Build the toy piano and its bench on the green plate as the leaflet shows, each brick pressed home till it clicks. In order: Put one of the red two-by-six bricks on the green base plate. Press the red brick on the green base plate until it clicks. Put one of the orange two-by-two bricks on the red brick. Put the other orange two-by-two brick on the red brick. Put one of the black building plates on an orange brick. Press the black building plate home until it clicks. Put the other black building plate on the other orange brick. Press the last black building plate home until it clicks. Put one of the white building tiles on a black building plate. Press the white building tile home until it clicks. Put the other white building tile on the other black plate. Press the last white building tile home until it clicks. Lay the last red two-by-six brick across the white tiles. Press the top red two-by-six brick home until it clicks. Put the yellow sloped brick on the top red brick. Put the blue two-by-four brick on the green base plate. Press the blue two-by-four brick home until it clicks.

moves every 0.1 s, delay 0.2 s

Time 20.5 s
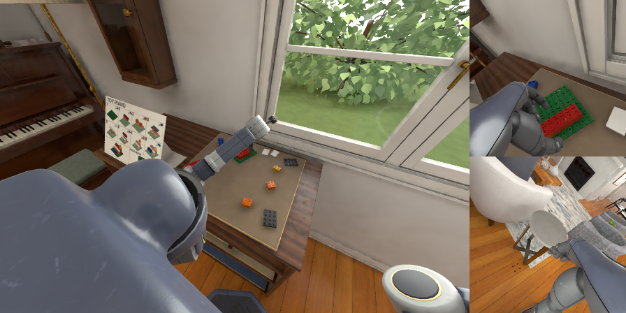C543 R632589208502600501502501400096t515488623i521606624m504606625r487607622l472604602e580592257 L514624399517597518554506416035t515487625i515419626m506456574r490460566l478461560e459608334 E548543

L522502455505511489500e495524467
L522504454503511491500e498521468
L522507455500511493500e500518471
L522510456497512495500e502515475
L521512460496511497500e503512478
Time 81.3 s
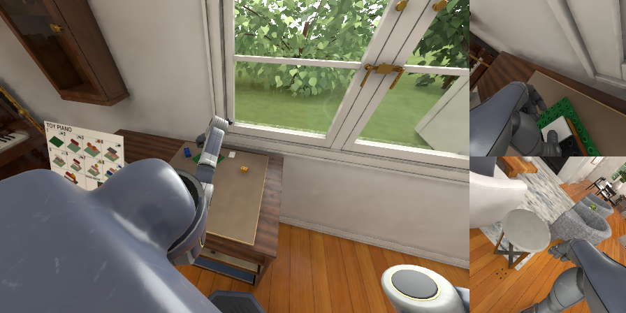C543 R632589208502600501502501400096t515488623i521606624m504606625r487607622l472604602e580593257 L462644418500600500576500435022t517479609i517429608m506456574r491460566l479461559e468617327 E548543

L501501498t500499499
L501503498
L501504498
L500503499
L500502499
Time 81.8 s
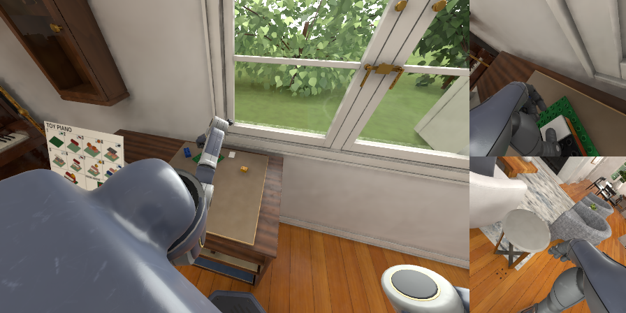C543 R632589208502600501502501400096t515488623i521606624m504606625r487607622l472604602e580593257 L463645418500600500576500435019t517477606i517429608m506456574r491460566l479461559e468618327 E548543

hold
L501500499
L501499500
L499499500
L497499499
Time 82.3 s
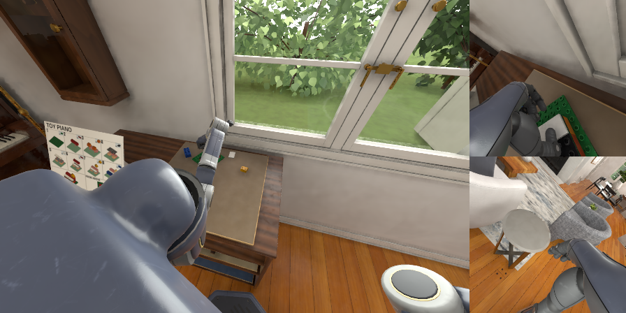C543 R632589208502600501502501400096t515488623i521606624m504606625r487607622l472604602e580593257 L463646418500600500576500435019t517477606i517429608m506456574r491460566l479461559e469618326 E548543

L497499497
L499499495
L502499496
L503499498
L502499500
